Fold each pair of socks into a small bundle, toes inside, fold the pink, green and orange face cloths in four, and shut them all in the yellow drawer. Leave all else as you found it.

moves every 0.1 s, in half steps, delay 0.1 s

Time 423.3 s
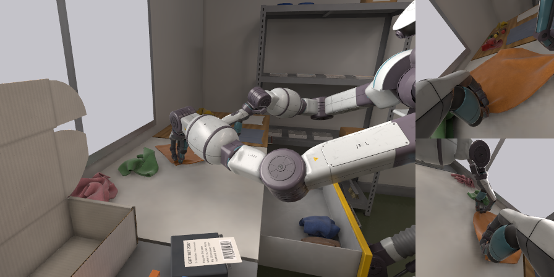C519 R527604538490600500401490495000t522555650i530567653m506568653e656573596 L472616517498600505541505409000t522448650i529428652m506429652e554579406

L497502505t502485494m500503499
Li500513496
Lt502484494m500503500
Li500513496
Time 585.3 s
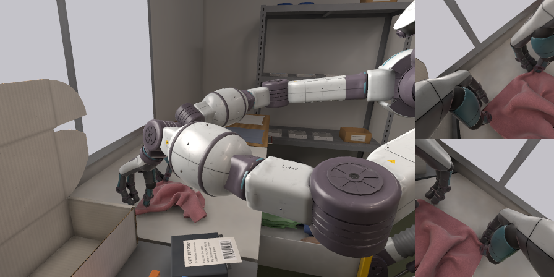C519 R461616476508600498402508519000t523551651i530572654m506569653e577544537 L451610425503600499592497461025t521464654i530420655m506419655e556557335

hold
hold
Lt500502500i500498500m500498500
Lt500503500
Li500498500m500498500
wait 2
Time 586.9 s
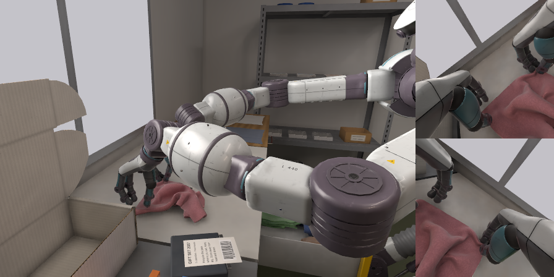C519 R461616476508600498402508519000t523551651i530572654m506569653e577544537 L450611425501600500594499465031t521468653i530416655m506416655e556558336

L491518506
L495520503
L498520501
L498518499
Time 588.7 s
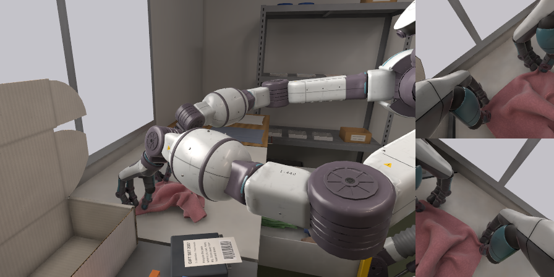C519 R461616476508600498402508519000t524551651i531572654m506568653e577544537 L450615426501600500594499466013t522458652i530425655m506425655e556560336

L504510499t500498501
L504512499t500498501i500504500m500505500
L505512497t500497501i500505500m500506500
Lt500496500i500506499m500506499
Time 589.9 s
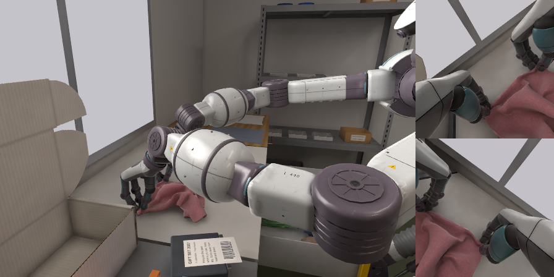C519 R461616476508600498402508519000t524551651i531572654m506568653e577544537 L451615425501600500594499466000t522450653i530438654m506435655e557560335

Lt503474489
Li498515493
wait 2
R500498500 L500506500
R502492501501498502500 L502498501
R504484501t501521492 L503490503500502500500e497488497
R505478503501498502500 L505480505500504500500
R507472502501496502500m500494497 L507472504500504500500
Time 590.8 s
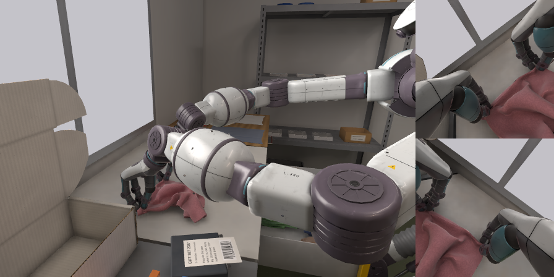C519 R462614476507600499402507518000t524551651i531572654m506568653e577543539 L452613426501600500594499465000t522450653i530438654m506435655e556558335

R509472504501496502500i498482493 L507472502500504500500
R509474504501496502500 L505472503500504500500
R507476502 L505472505
R505482503500498500500 L505476505499502498500
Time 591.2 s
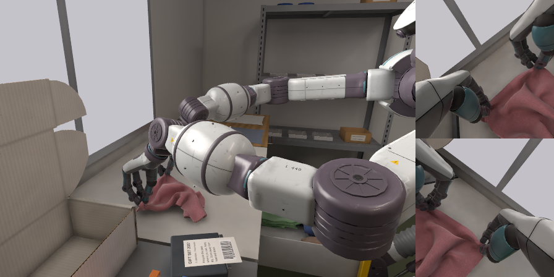C519 R464608476505600500401505516000t523552651i529573655m506568653e578541542 L453607427500600499593499462000t522450653i530438654m506435655e556556334

R504486501500498500500 L503484503499502498500
hold
hold
L500500500
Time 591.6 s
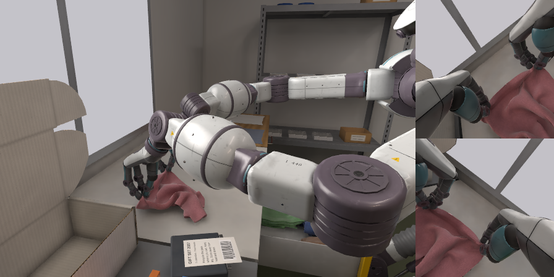C519 R464606477505600500401505515000t523552651i529573655m506568653e579540543 L453605427501600499592499462000t522450653i530438654m506435655e556555334

R500500500
hold
R502494499 L502496499
R504486499501498502500 L504486499
R508472500e506484513 L508474500501502502500
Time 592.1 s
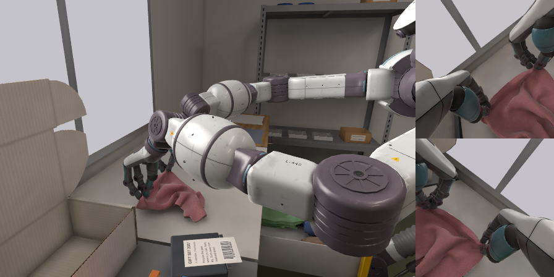C519 R464606476505600500401505515000t523552651i529573655m506568653e579540543 L454604427501600499592499462000t522450653i530438654m506435655e556555334

R515462502499498504500e508476521 L513462501
R518454504499498504500 L515456502
R518454505501496504500 L516450504502502499500
R516452506 L514452505
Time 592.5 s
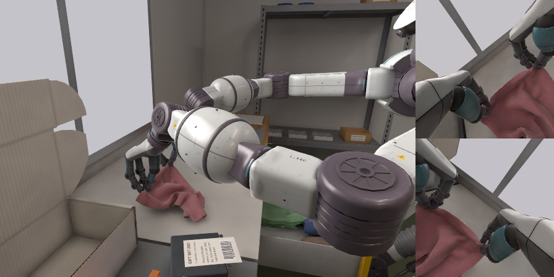C519 R467598477502600500401502513000t523552651i529573655m506568653e581535548 L456597427500600500592500461000t522450653i530438654m506435655e557552331

R516452506501496502500 L512452507500502500500e497476495
R515450510 L512452507
R516450512501498502500e512472522 L513450509500502500500
R516448512500498500500e512470520 L516450512
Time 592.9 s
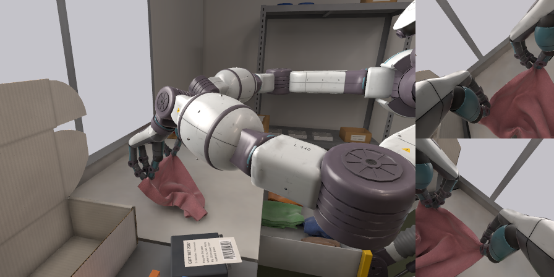C519 R470588478501600500401501511000t523552651i529573655m506568653e583531552 L459587428500600500592500460000t522450653i530438654m506435655e556548331

R516448512500498500500e512472520 L513450511
R516450512e511476518 L514450513
R514446515500496500500e511474518 L512448515499502498500
R513446519e513472519 L513446519
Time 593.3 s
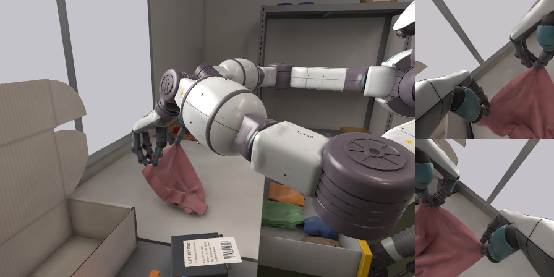C519 R473578481500600500400500510000t523552651i529573655m506568653e586525556 L461577431500600500591500459000t522450653i530438654m506435655e555544331

R516446522 L513448519
R515444523500498500500 L515446523500502500500
R517446524 L515446523
R516444529499498498500 L514444529
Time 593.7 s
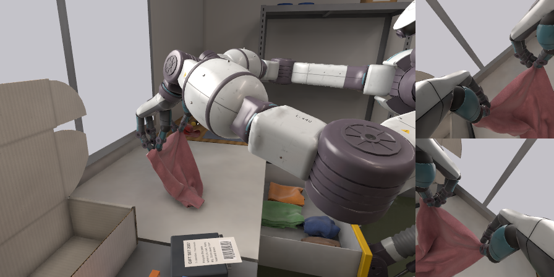C519 R476567485500600500400500508000t523552651i529573655m506568653e589521560 L464566435500600500591500458000t522449653i530438654m506435655e553540334

R517444531499498498500e521470523 L515444531
R516444535 L515442533
R516440535500498500500 L517444533
R518442535 L518442537498502501500e486470526
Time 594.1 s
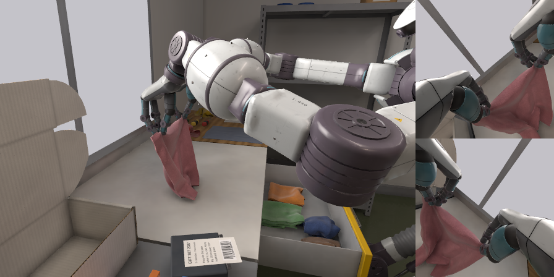C519 R480554492500600500400500506000t523552651i529573655m506568653e593515565 L468553442500600500591500458000t522449653i530438654m506435655e550535339

R516440537500498500500 L516442537e485466529
R516446535 L514448536e487468528
R512458528502498499500 L510460528
R507474517 L505474517
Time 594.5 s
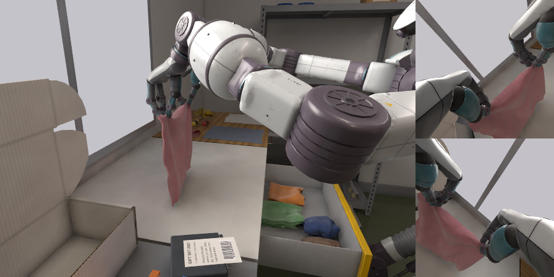C519 R483544498500600500400500506000t523552651i529573655m506568653e597511569 L470544448500600500590500457000t522449653i530438654m506435655e548529344

L502490506
hold
hold
hold
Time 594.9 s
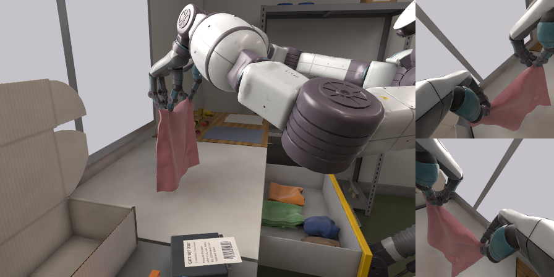C519 R483542500500600500400500505000t523552651i529573655m506568653e597511569 L471542449500600500590500457000t522449653i530438654m506435655e547528345

hold
hold
hold
R500500500
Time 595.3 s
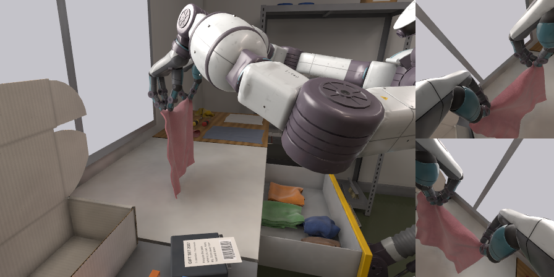C519 R483542500500600500400500505000t523552651i529573655m506568653e597511569 L471542450500600500590500457000t522449653i530438654m506435655e547528345

hold
hold
hold
hold
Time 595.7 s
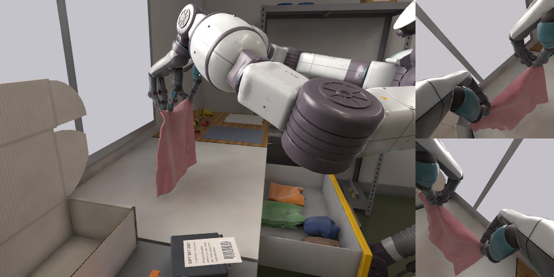C519 R483542500500600500400500505000t523552651i529573655m506568653e597511569 L471542450500600500590500457000t522449653i530438654m506435655e547528345

hold
hold
hold
hold
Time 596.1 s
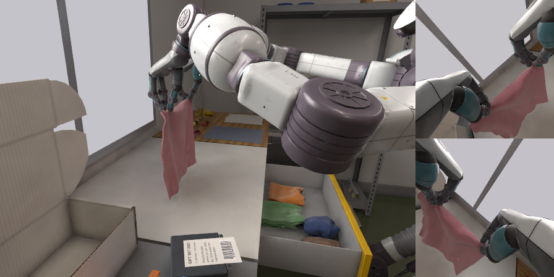C519 R483542500500600500400500505000t523552651i529573655m506568653e597511569 L471542450500600500590500457000t522449653i530438654m506435655e547528345

hold
hold
hold
hold
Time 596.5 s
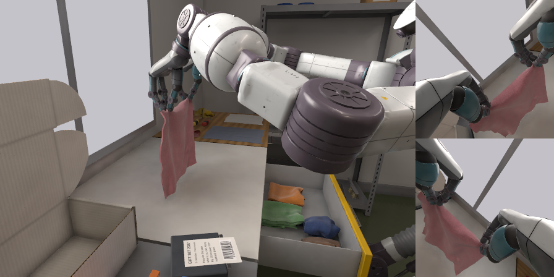C519 R483542500500600500400500505000t523552651i529573655m506568653e597511569 L471542450500600500590500457000t522449653i530438654m506435655e547528345

hold
hold
hold
hold
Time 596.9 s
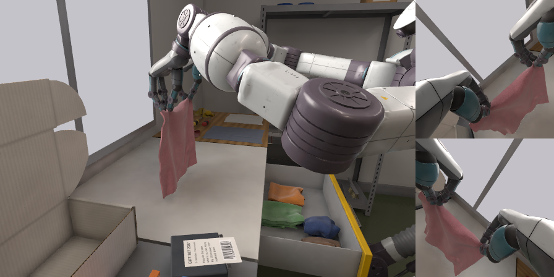C519 R483542500500600500400500505000t523552651i529573655m506568653e597511569 L471542450500600500590500457000t522449653i530438654m506435655e547528345

hold
hold
hold
hold
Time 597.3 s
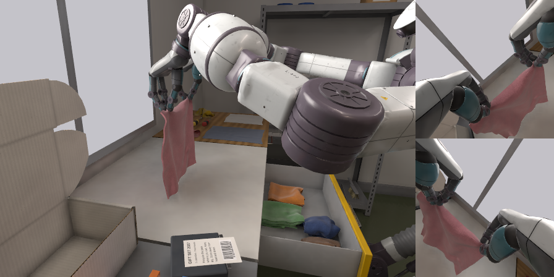C519 R483542500500600500400500505000t523552651i529573655m506568653e597511569 L471542450500600500590500457000t522449653i530438654m506435655e547528345

hold
hold
hold
hold
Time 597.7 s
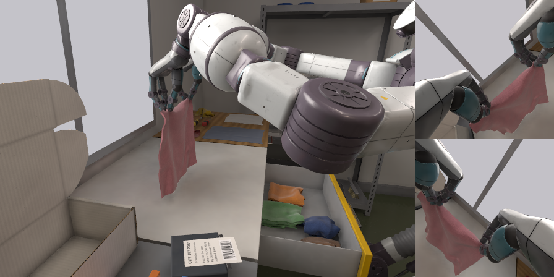C519 R483542500500600500400500505000t523552651i529573655m506568653e597511569 L471542450500600500590500457000t522449653i530438654m506435655e547528345

hold
hold
hold
hold
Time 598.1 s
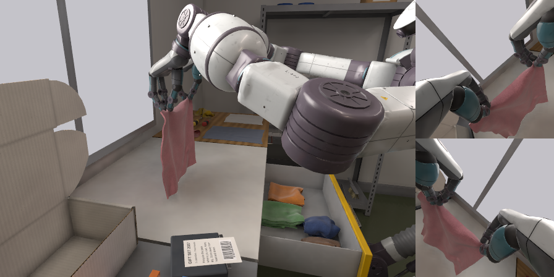C519 R483542500500600500400500505000t523552651i529573655m506568653e597511569 L471542450500600500590500457000t522449653i530438654m506435655e547528345

hold
hold
hold
hold
